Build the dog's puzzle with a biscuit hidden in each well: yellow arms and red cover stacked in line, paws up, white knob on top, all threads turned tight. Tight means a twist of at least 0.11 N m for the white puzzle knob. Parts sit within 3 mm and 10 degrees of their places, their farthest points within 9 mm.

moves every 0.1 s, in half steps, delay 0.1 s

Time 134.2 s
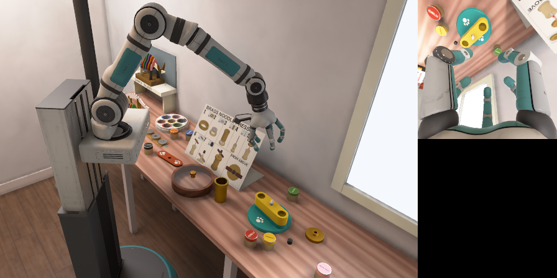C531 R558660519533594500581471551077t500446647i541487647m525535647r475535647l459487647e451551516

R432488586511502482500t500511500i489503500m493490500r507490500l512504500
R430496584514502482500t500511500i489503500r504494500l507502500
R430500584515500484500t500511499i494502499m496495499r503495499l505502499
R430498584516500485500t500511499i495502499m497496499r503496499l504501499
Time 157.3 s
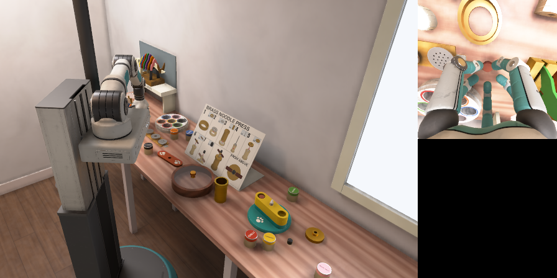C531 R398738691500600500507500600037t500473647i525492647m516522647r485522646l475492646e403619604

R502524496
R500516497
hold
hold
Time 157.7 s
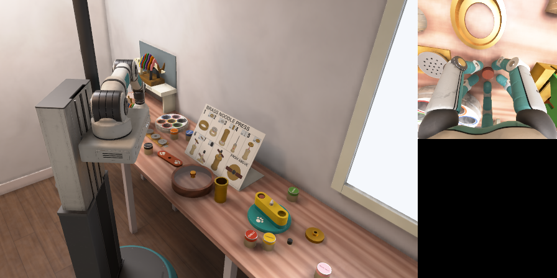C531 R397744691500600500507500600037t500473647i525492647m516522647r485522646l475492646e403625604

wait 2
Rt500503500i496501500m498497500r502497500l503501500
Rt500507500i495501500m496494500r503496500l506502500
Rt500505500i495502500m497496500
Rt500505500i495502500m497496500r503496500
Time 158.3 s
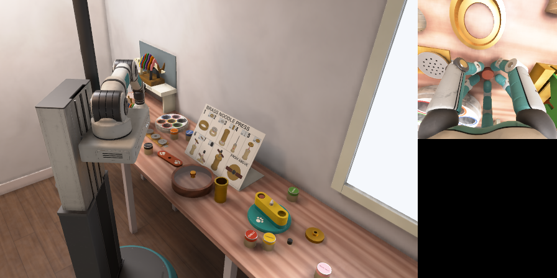C531 R397744691500600500507500600028t500479647i521493647m513518647r487519647l479493646e403625604

Rt500505500i495502500m497496500r503496500l504502500
Rt500502500i498501500m498498500r501498500l502501500
Rt500502499i496501498m498497498r501498498l503501499
Rr501498499
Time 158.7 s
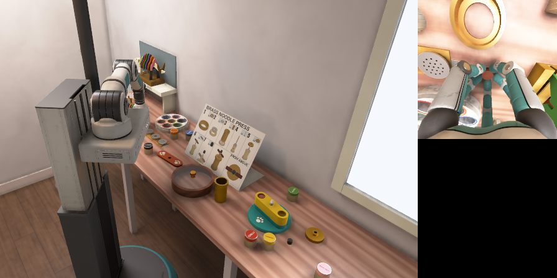C531 R397743691500600500507500600022t500481647i518494647m511516647r489516647l482494647e403625604

R503494497m499498499
R503486497i498500499
R502468496
R500448497
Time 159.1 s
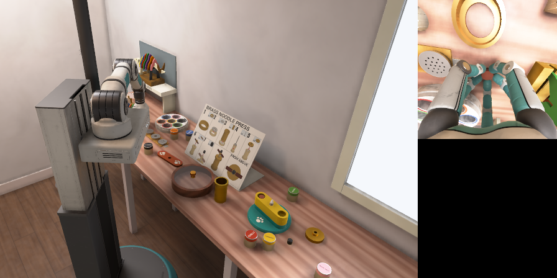C531 R398741691500600500507500600021t500482646i517494646m511515647r489516647l482494646e403622604

R503424494501500501500
R508406490504498502500
R514394482507496499500
R520392474508494500500
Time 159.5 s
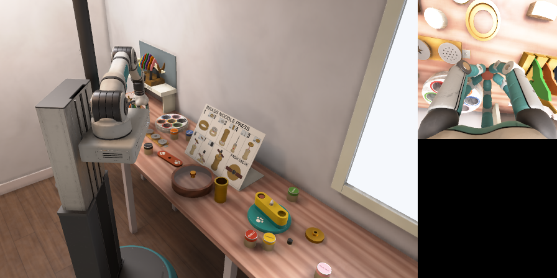C531 R399725690500600503506497600021t500482646i517494646m511515647r489516647l482494646e404610603

R530396465511492501500
R541404453510492499500
R551420440510492499500
R562438431510494499500
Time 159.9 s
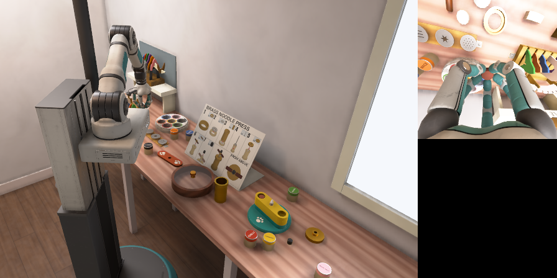C531 R407703680500599512500488599021t500482646i517494646m511515647r489516647l482494646e408579590

R569460421510494496500
R574478417509494495500
R574490415509492495500
R574496415509494495500
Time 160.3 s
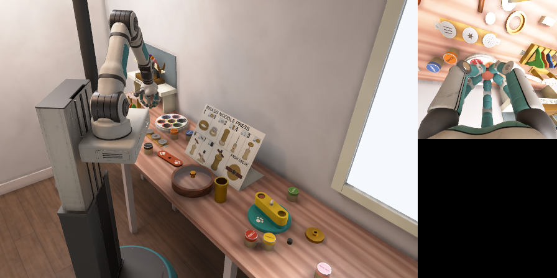C531 R420697666501598519496481598021t500482646i517494646m511515647r489515647l482494646e413567580

R575498413507494493500
R575498413506494492500
R574498415506494492500
R574498415505494490500
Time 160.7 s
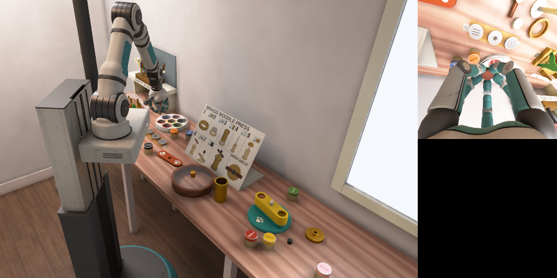C531 R438697646505597525489475596021t500482646i517494646m511515647r489515647l482494646e420557567

R574498415503494489500
R574500415503494489500
R574500415502494490500
R575498413501496489500
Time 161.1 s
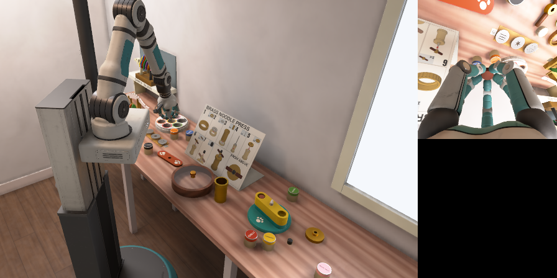C531 R454697628511595528483474595021t500482646i517494646m511515647r489515647l482494646e426552558

R575498413499496487500
R574498415498494489500
R574500415495494488500
R577498415495496488500
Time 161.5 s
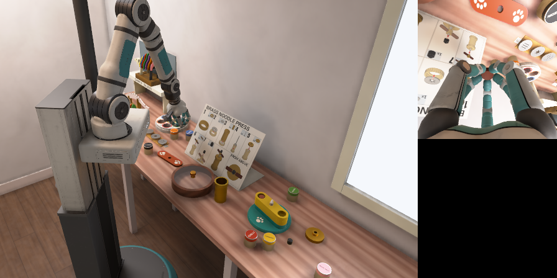C531 R470697610518594528477476594021t500482646i517494646m511515647r489515647l482494646e430549550

R578500413495496488500i499501500r502499499
R578498413493496490500
R577498412491494490500
R578498411489494491500
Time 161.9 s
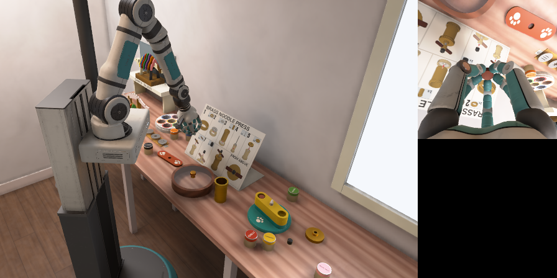C531 R483697595523594525473482595021t500482646i518494647m511515647r489516646l482494646e434549544

R578498411490496492500
R580498412489496494500
R578498411488496495500
R578498411488496495500
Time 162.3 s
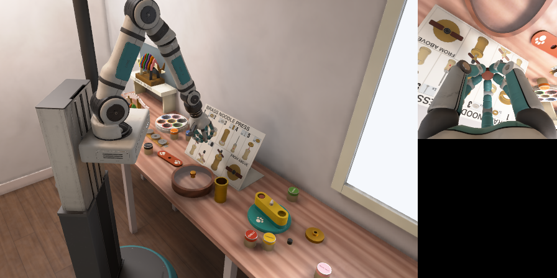C531 R499697577527594518469491595021t500482646i518495647m511515647r489516646l482494646e440549538

R578498411489494497500
R577498412489494499500
R577498412487494501500
R575498413487494501500
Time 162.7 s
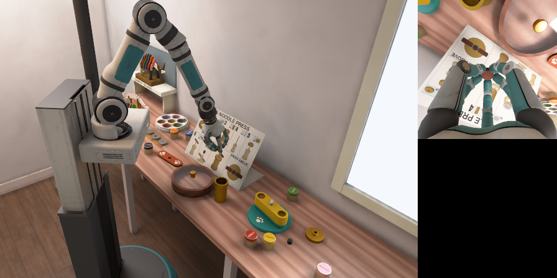C531 R516697559528595512465498594021t500482646i518495647m511515647r489516646l482494646e447550532

R575498413489496502500
R575496416490496504500
R574498415490494504500
R574498415491494505500
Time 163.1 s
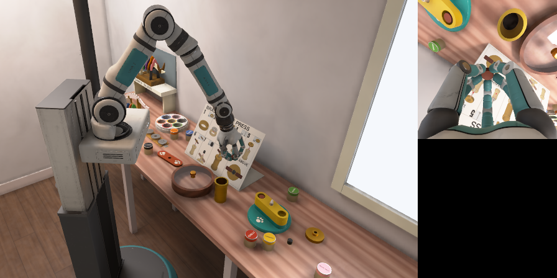C531 R534697539524597505460505592021t500482646i518495647m511515647r489516646l482494646e458555525

R574498415491494508500
R574498415491494508500
R572498416493494507500
R572496416494494508500
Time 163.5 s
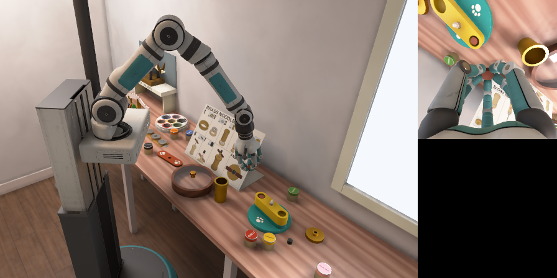C531 R548697523519598501456507590021t500482646i518495647m511515647r489516646l482494646e465560520

R574498415495494510500i498500499r501498499
R574500415498494510500
R574504417498492510500
R574508417498492510500
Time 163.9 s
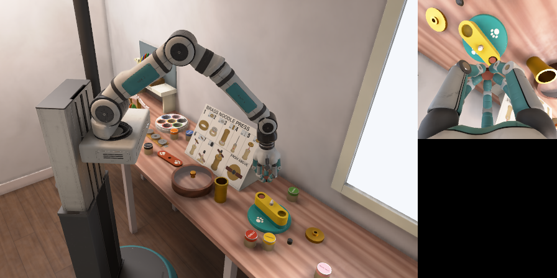C531 R566697503510599499450505587021t500482646i518494647m511515647r489515646l482494646e478574510

R568518423498494510500
R556528434501494510500
R541534453501494510500
R521534476501494507500
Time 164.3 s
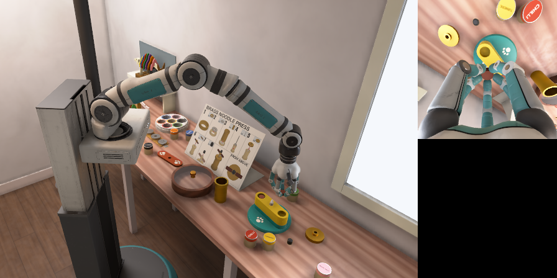C531 R578703489501600500446501584021t500482646i518494647m511515647r489515646l482494646e488592503

R508526490500496503500
R500512497
hold
hold
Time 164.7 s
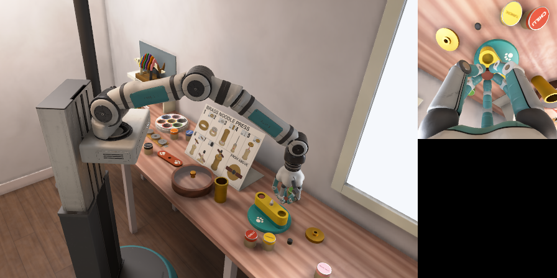C531 R579707488500600500444500583021t500482646i518494647m511515647r489515646l482494646e490596502

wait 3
R497498500
R496498501
hold
R496498501
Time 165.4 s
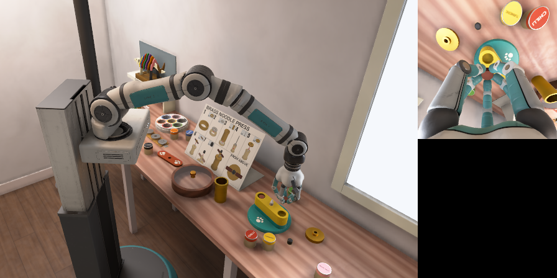C531 R579707488500600500445500583021t500482646i518494647m511515647r489515646l482494646e490596502

hold
hold
R499520499
R499542499
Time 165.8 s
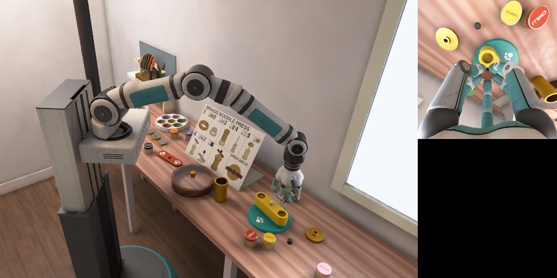C531 R579707488500600500445500583021t500482646i518494647m511515647r489515646l482494646e490596503

R496556498
R497554500
R497546500
R497536500
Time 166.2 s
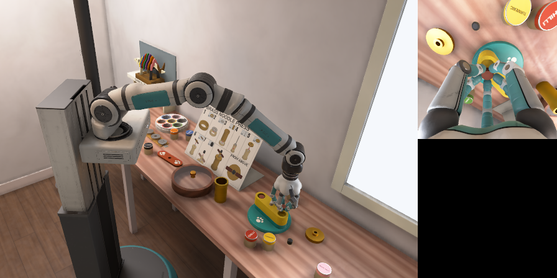C531 R579720488500600500445500583021t500482646i518494647m511515647r489515646l482494646e493604502

R499524499
R499514499t500501500r501499499
R496506498t500501500i499500500m500499500r500499500l501500500
R496502498t500499500i501500500m500501500r500501500l499500500
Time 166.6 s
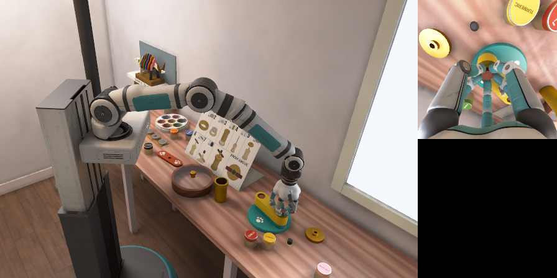C531 R579724488500600500445500583022t500481647i518494647m511515647r489516646l482494646e493607502

R497500500r499501500
Rt500499500i501500500m501501500l499500500
Rt500498500i502499500m501501500r499501500l498499500
R499498499t500497500i503499500m502503500r498503500l497499500
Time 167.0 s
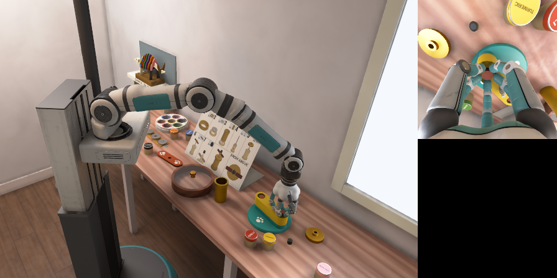C531 R579725488500600500445500583024t500480647i519494647m512516647r488517646l481494646e493607502

Rt500493500i507498500m504506500r496506500l493498500
R497496500t500492500i508497500m505507500r495507500l492497500
R497486500
R497476500
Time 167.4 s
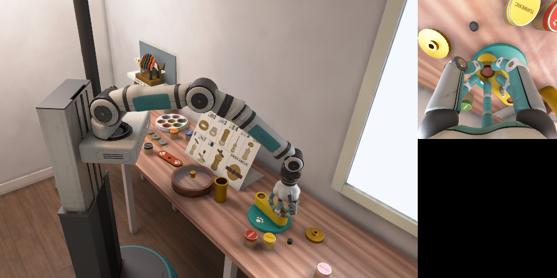C531 R579724488500600500445500583040t500472647i526491647m516523647r484523646l474491646e493606502

R499480499
R499488499t500499500
hold
hold
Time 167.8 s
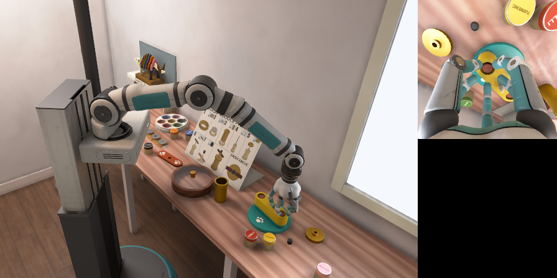C531 R579721488500600500445500583043t500471647i528491647m517524647r483524646l472491646e493605502

hold
R506508497t500497500i503499500m502503500r498503500l497499500
R517516492t500493500i507498500m504505500r496505500l493498500
R536512486t500491500i509497500m505507500r495507500l491497500
R549500483
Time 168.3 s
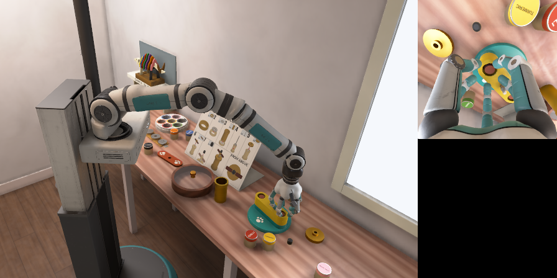C531 R582723487500600500445500583051t500466647i532490647m520527647r480527646l468489646e495612501

R535498488
R510502496
R497504500
R497506500
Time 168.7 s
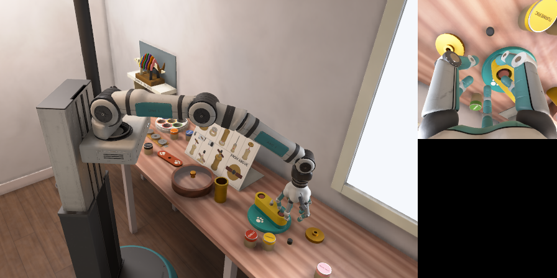C531 R588724485500600500445500583061t500461647i537488647m523531647r477531646l463488646e496620501

R497506500
R497504500
R497502500
hold
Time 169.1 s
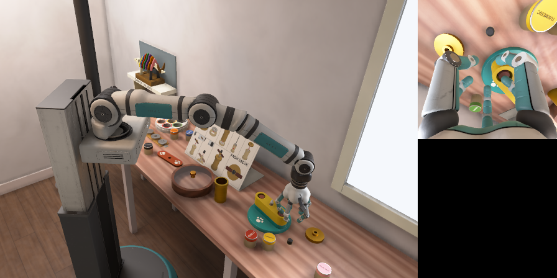C531 R588725485500600500445500583061t500461647i537488647m523531647r477531646l463488646e496621501

hold
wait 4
R496500498
hold
hold
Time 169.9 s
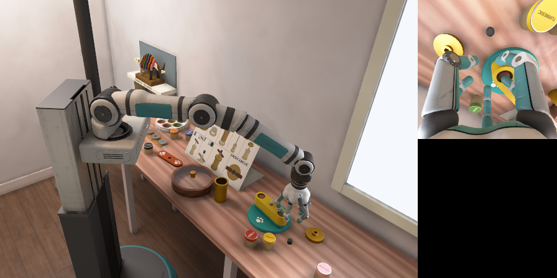C531 R588726485500600500445500583061t500461647i537488647m522531647r477531646l463488646e496622501

hold
R499498496
R500500492
R502500490m501501500
R500498492
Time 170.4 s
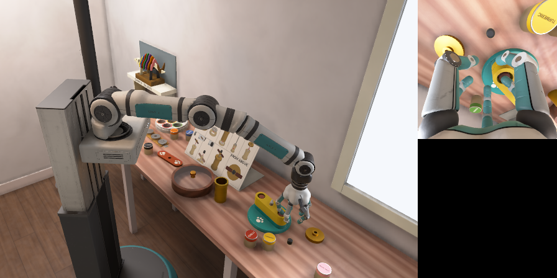C531 R588726484500600500445500583061t500461647i537488647m522532647r477531646l463488646e496623501

R500496494
R499492496m501500500
R497484500
R493476501t500502500i497501500m499498500r501499500l501501500
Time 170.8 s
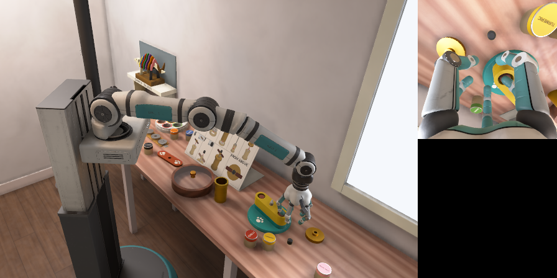C531 R589725483500600500445500583062t500461647i537488647m523532647r477531646l463488646e496624500

R477470510t500505500i494502500m497496500r503496500l504502500
R458466519
R452470522t500504500m497496500r502496500l504501500
R459482518i496501498m498498499r501498499
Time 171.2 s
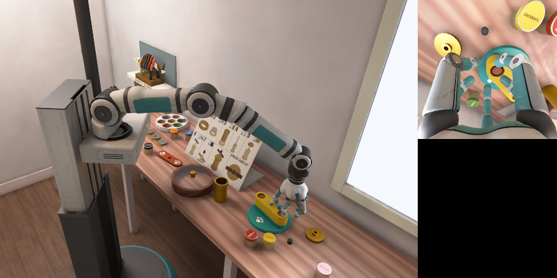C531 R583719486500600500445500583054t500465647i532489647m521529647r480528646l466489646e494611501

R475494511t500501500i500500499m499500500r500500501l500499500
R490496504i501500500m499500500r500500501l501500500
Ri501500501
Rm500499500
